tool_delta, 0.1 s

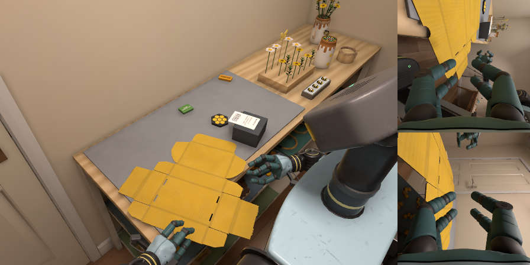R 187 751 599, -97 0 -26, 0 -100 0, 25, tips 19 -21 131, 19 20 131, -19 20 131, -19 -21 131. L -41 748 378, 53 41 74, 24 -91 33, 26, tips 19 21 131, 19 -21 131, -19 -21 131, -19 21 131. Base. Camera 846, 0 69 73, 100 0 0

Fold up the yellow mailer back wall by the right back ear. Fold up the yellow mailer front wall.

R499493500500501500501t500499500i500500500m500500500r500500500 L500494503500500500501t500500500i500500500m500499500r500500500
